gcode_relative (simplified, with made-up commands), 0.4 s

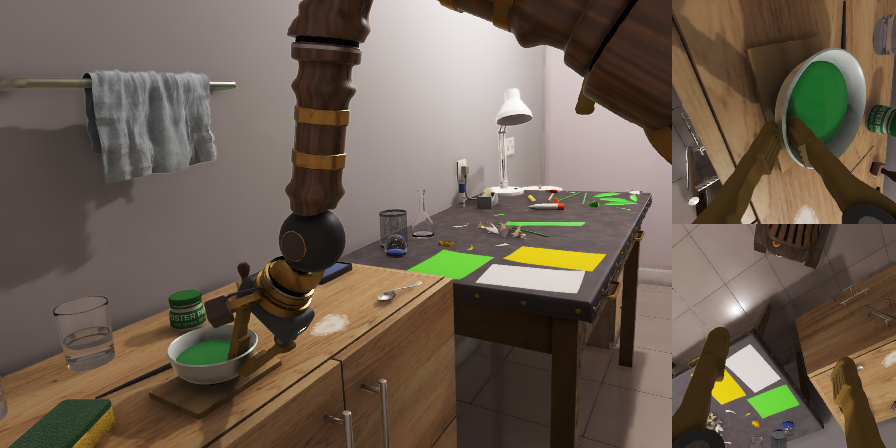R 429 33 330, 0 0 -100, 0 100 0, 100. L 357 605 44, 38 45 -81, 52 62 59, 4. Camera -241 549 340, 97 -12 -21, -14 -99 -7

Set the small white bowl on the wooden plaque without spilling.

T2 G91 G1 X-0.3 Y0.1 Z-0.5 A0.0 B0.0 C0.0 S23.6
